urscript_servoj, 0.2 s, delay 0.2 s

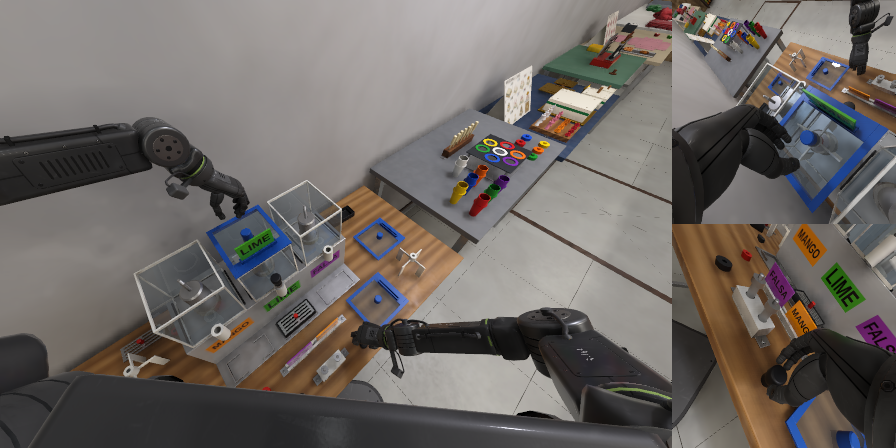R joints 40 34 -113 85 6 -10 37, 286 -72 31, 0 0 -100, 25 97 0, 30, tips 13 18 104, 20 60 105, 5 60 105, -8 34 56, -18 33 50. L joints 115 67 -123 110 102 -59 -19, 461 285 433, -16 24 -96, -54 79 29, 21, tips 12 -22 105, 17 -56 105, 3 -56 105, -10 -56 102, -23 -58 92. Torso joints 909. Base. Head 5 52. Camera 129 7 846, 62 5 -79, 8 -100 0
servoj([0.6968, 0.5884, -1.9746, 1.4761, 0.1080, -0.1734, 0.6389]) # right
rq_move(161) # right
set_thumb([0.013, 0.018, 0.104]) # right
set_index([0.020, 0.060, 0.105]) # right
set_middle([0.005, 0.060, 0.105]) # right
set_ring([-0.008, 0.034, 0.056]) # right
set_little([-0.018, 0.033, 0.050]) # right
servoj([2.0156, 1.1690, -2.1489, 1.9170, 1.7847, -1.0255, -0.3309]) # left
rq_move(187) # left
set_thumb([0.012, -0.022, 0.105]) # left
set_index([0.017, -0.056, 0.105]) # left
set_middle([0.003, -0.056, 0.105]) # left
set_ring([-0.010, -0.056, 0.102]) # left
set_little([-0.023, -0.058, 0.092]) # left
set_torso([0.909])
set_base([0.000, 0.000, 0.0000])
set_head([0.0790, 0.9037])

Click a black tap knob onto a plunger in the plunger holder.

servoj([0.6819, 0.5777, -1.9656, 1.4493, 0.1020, -0.1623, 0.6365]) # right
rq_move(202) # right
set_thumb([0.013, 0.023, 0.104]) # right
set_index([0.020, 0.053, 0.105]) # right
set_middle([0.005, 0.052, 0.105]) # right
set_little([-0.018, 0.033, 0.051]) # right
servoj([2.0152, 1.1673, -2.1484, 1.9154, 1.7857, -1.0256, -0.3311]) # left
rq_move(189) # left
set_index([0.018, -0.057, 0.105]) # left
